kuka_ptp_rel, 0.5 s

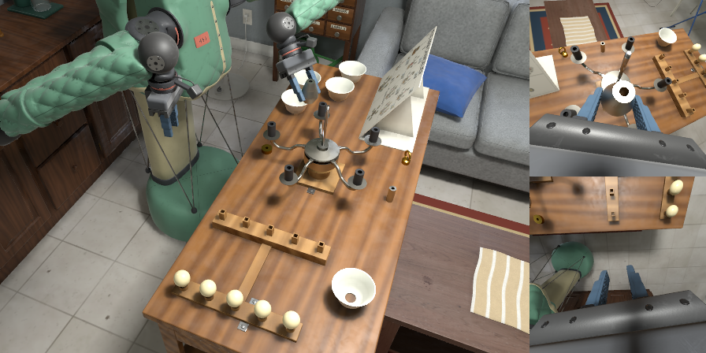R joints 70 94 -39 122 -71 115 12, 468 -578 352, 0 0 -100, 34 -94 0, 32. L joints 109 18 -93 120 -115 79 -93, 650 -172 275, 63 -23 -75, -34 -94 0, 52. Torso joints 558. Camera 1131 -1228 1101, -36 60 -72, 85 52 1

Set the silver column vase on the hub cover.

R: PTP_REL {A1 0.02, A2 -0.08, A3 0.04, A4 -0.01, A5 0.00, A6 0.08, A7 0.07}
L: PTP_REL {A1 1.15, A2 -2.41, A3 1.79, A4 -10.47, A5 3.74, A6 -1.82, A7 -8.22}
L: GRIP(42.2)
